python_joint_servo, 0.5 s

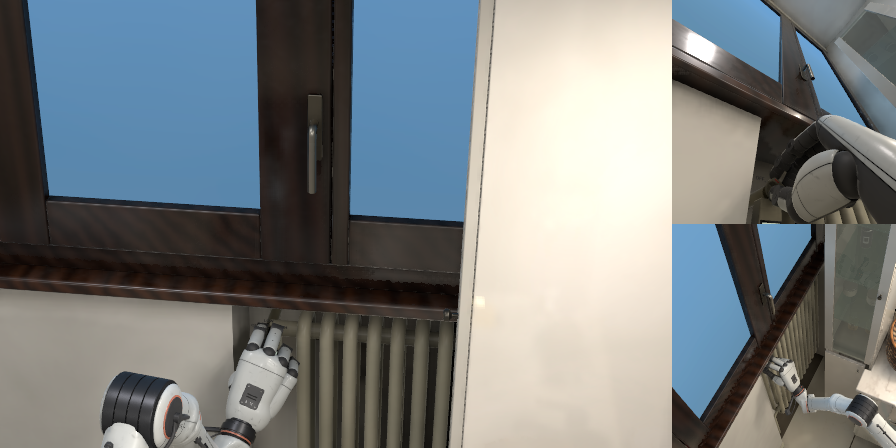R joints 10 41 105 42 -110 57, 833 -130 1176, 100 -5 0, -2 -36 93, 3, tips 23 53 176, 35 79 178, 9 76 176, -15 61 79, -31 60 72. Torso joints 538. Camera -961 -475 2315, 89 11 -44, 12 -99 1
arm.servo_j([0.171, 0.720, 1.829, 0.741, -1.923, 0.987])
arm.gripper.move(0.003)
arm.move_thumb(0.023, 0.053, 0.176)
arm.move_index(0.035, 0.079, 0.178)
arm.move_middle(0.009, 0.076, 0.176)
arm.move_ring(-0.015, 0.061, 0.079)
arm.move_little(-0.031, 0.060, 0.072)
torso.move(0.538)

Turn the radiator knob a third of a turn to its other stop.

arm.servo_j([0.172, 0.720, 1.829, 0.740, -1.924, 0.979])
arm.gripper.move(0.000)
arm.move_thumb(0.024, 0.072, 0.169)
arm.move_index(0.031, 0.067, 0.173)
arm.move_middle(0.008, 0.072, 0.173)
arm.move_ring(-0.015, 0.062, 0.079)
